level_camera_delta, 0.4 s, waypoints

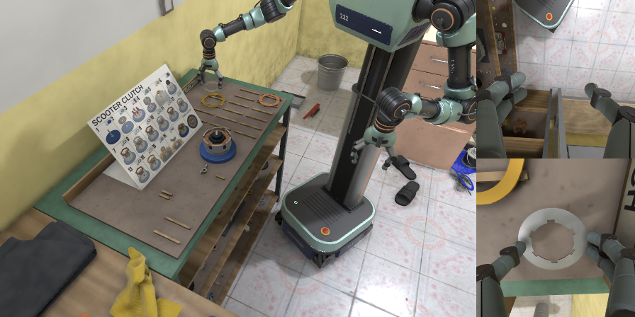R -146 911 1435, -1 100 0, -90 -1 44, 80, tips 0 -49 146, 12 48 147, -12 48 147. L 426 781 752, 0 100 0, 91 1 -42, 78, tips 0 48 145, 12 -47 147, -12 -47 147. Base. Camera 940, -1 71 70, 100 1 0

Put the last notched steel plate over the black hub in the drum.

R500502500500500500491t500504500i500496500m500496500 L500500500500500500501t500500500i500499500m500499500 B500500500
